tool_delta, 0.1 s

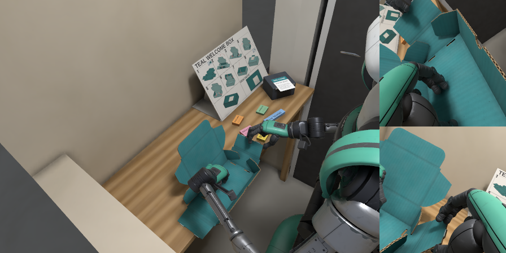R 153 810 693, -56 83 5, -73 -52 45, 33, tips 12 22 124, 23 67 124, 7 72 125, -10 40 63, -21 39 57. L -4 892 566, -10 99 9, -55 2 -83, 51, tips 14 -14 124, 24 -80 126, 6 -80 126, -10 -40 66, -21 -39 60. Base. Camera 910, -9 70 71, 99 13 0

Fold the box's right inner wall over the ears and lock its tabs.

R535513494493494497493t504506499i500503500m499498499r500500498l501501497 L504501510499501501499t500499500i502498501m500500500r500500500l500500500 B500500500
